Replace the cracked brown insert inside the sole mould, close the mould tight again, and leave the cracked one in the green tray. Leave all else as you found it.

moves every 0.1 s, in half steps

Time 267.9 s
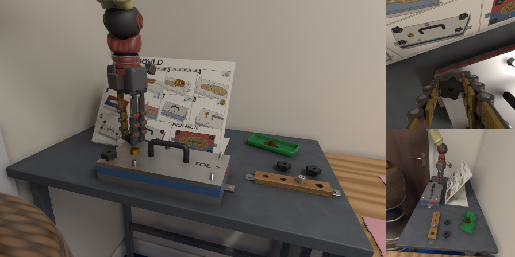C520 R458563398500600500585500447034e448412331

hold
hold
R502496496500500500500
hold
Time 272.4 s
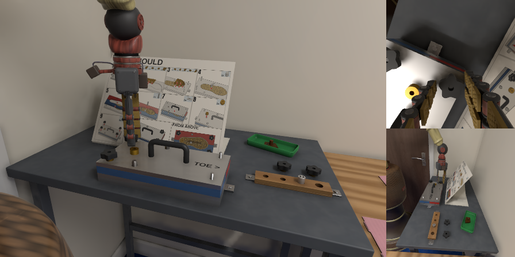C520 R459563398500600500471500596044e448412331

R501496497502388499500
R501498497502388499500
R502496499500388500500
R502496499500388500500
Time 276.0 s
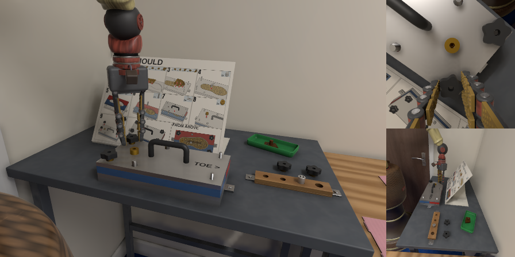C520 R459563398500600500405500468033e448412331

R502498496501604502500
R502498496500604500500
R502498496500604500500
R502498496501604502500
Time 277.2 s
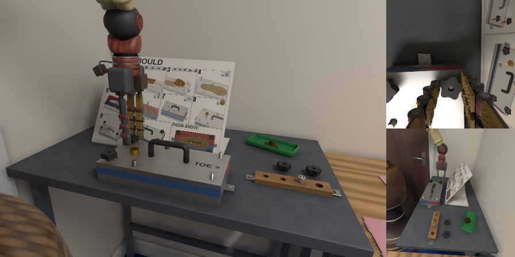C520 R458564398500600500534500594033e448412331

R503496498500570500500
R503496498500544500500
R503496498500518500500
hold
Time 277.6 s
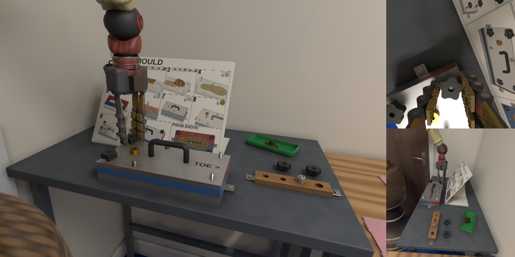C520 R458564398500600500562500578033e448412331

hold
R501496497500500500500
hold
hold
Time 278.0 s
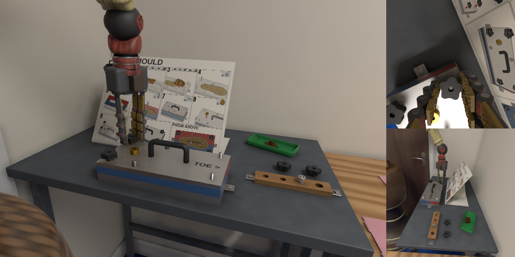C520 R458564398500600500563500578033e448412331

hold
R503496498500498500511
R505496497500496500500
hold
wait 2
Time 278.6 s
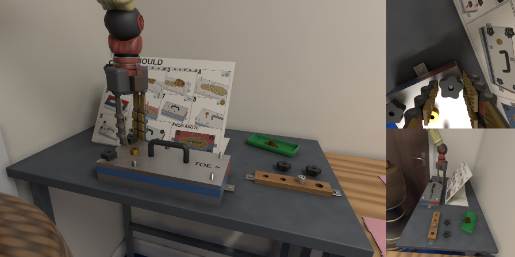C520 R459564397500600500562500579039e448412331

hold
hold
hold
hold
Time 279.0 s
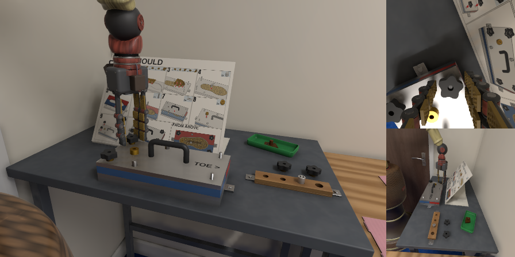C520 R459564398500600500561500579044e448412331

R501478497
R502462496
R512460497500492500500
R526472492499484498500
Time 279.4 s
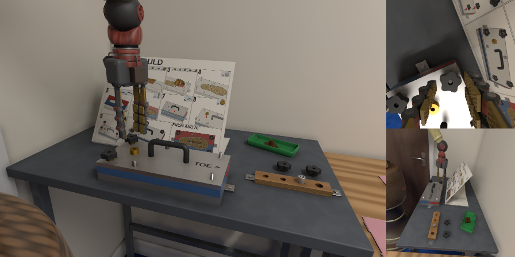C520 R459558397500600500560500580044e448409328

R553482488500472500500
R577490481500460500500
R596494478500454500500
R601496477499452498500
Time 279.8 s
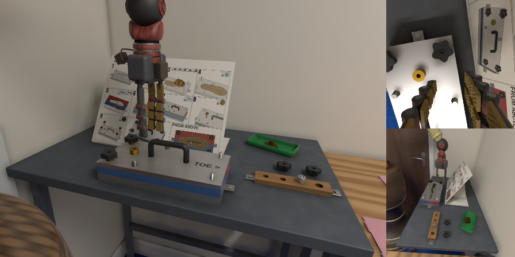C520 R474556395500600500536500593044e455408325

R603500478499452498500
R602500479499454498500
R603500478499454498500
R602502476501452497500
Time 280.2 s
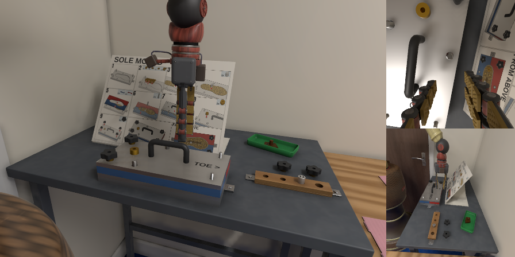C520 R494556391499600500506500600044e466410325

R602502479501452497500
R601502477501454497500
R602502479501454497500
R599502478499454498500
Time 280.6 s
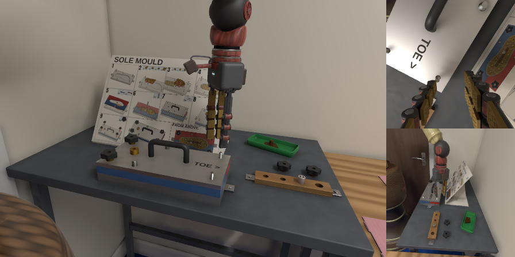C520 R519558386499600501467499594044e477413324

R593504480499456498500
R591508484501458497500
R591512491499456496500
R595514498499454496500
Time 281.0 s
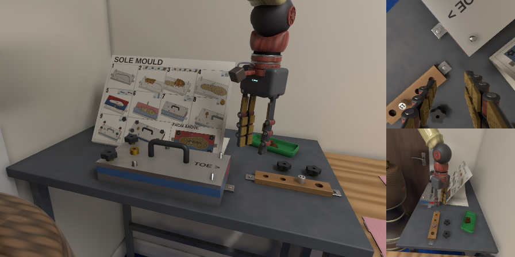C520 R539560383499600500438499579044e488419324

R599516503501454497500
R599518503501454497500
R598516505501454497500
R594514506501456497500
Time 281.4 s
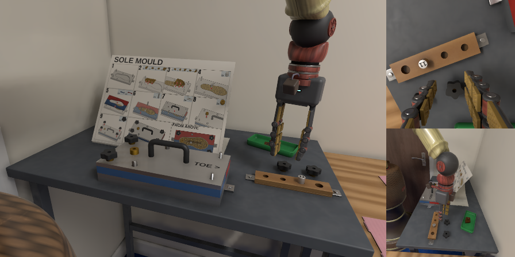C520 R561565384499600500415499553044e501430326

R584512506501460497500
R570510503501466497500
R550506502501476497500
R530502501501484497500
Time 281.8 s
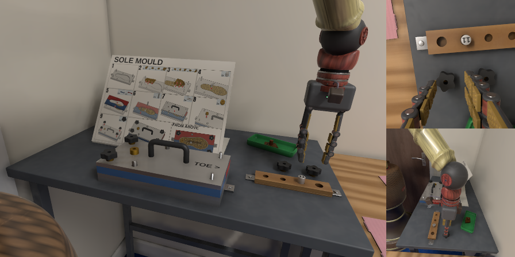C520 R576567385499600500405499531044e510440328

R513498501
hold
hold
hold
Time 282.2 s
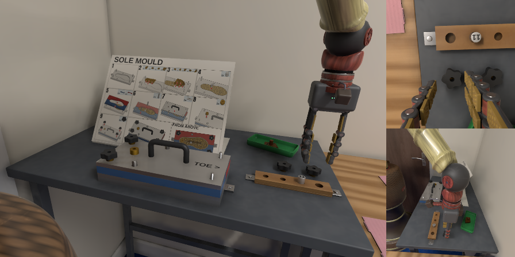C520 R579568386500600500404500526044e511441328

hold
hold
R494498499
hold
R494496499
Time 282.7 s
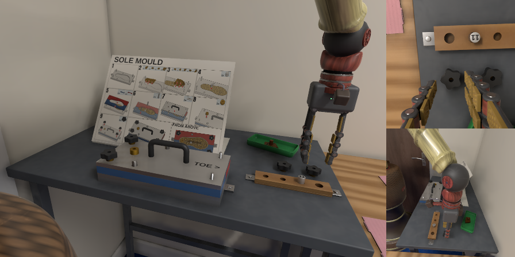C520 R579568386500600500404500527044e511441328

R497494499
hold
R499498498
R498514497500498500500
R498528497500496500500
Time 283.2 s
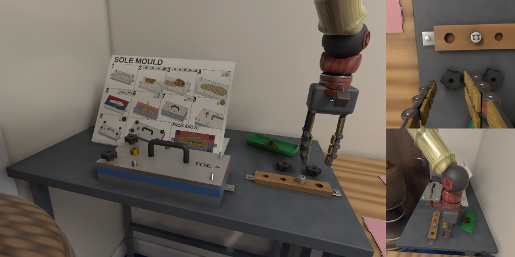C520 R579570386500600500403500526044e511441328

R496532498
R497524499502498499480
R496516498
R498512497500500500500
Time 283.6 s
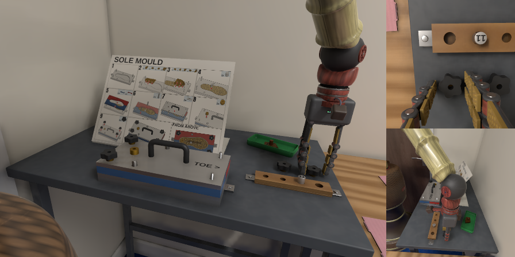C520 R579576386500600500403500524043e512445329

hold
hold
hold
hold
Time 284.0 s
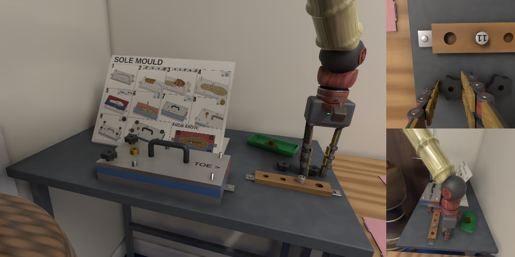C520 R579577386500600500403500525034e512446330

hold
R497496499
hold
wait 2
R498482497500494500500
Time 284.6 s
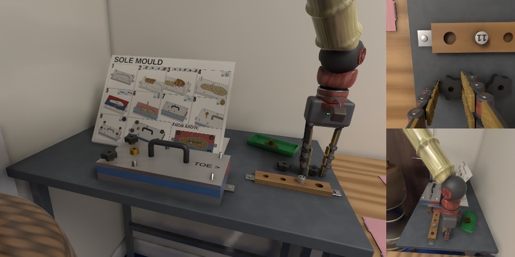C520 R579577386500600500403500525033e512446330

R496468498500484500500
R486454497500464500500
R471452496500442500500
R449454496500422500500
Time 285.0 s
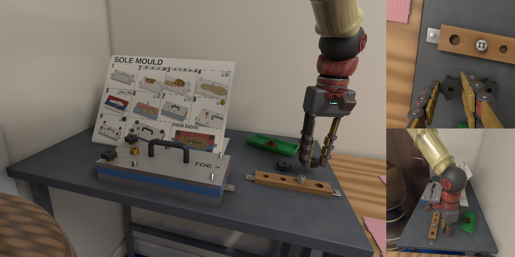C520 R576569385500600500400500498033e509439328

R425462493500410500500
R409472492500402500500
R402474492498396501500
R401476493497392499500
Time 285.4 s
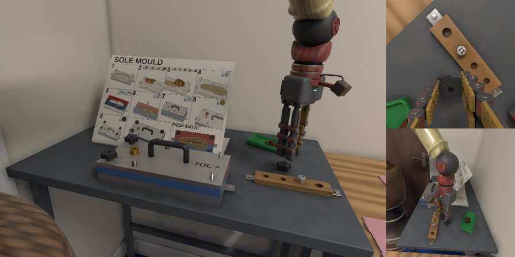C520 R558563384500600500426501433033e498427326

R401476493498392501500
R399476491498392501500
R401476493498392501500
R402480492498398501500
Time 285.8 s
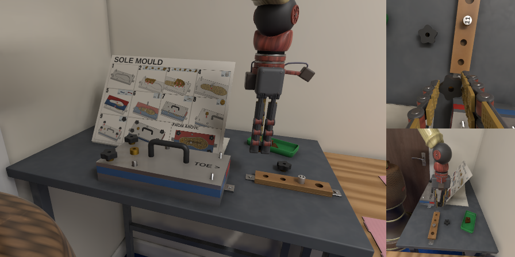C520 R537559383501600500498500400033e486417323

R409486492499404503500
R425494493499418503500
R441498495498436501500
R457502498500454500500
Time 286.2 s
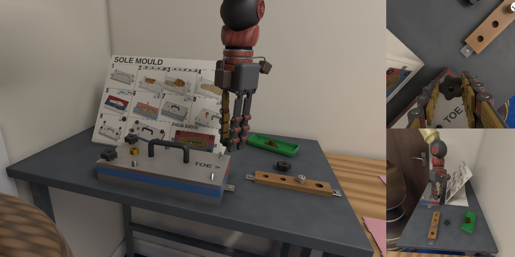C520 R521557381500600500556499417033e477412321

R472502498501470502500
R483500497501484502500
hold
R499496498
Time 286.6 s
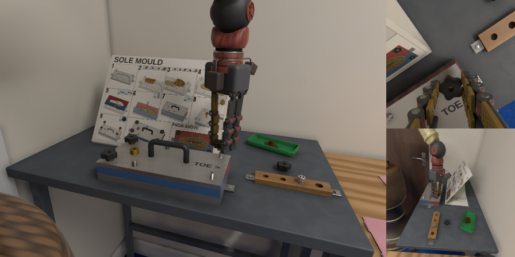C520 R517558381500600500568500426033e475412321

hold
hold
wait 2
R498498497
R498502497
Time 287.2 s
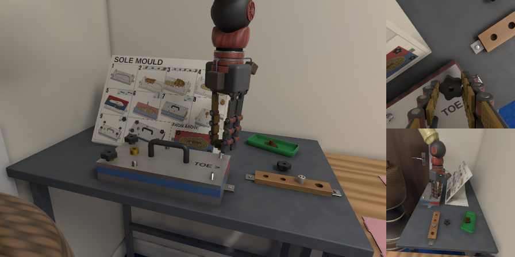C520 R517558381500600500568500426033e476412321

R499506498
R499508498
R499508498
R497508499
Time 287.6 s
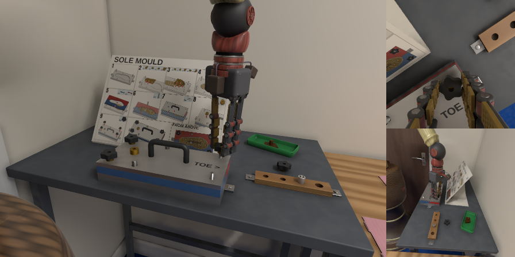C520 R517560381500600500568500426033e476413322

R497508499
R499508498
hold
hold
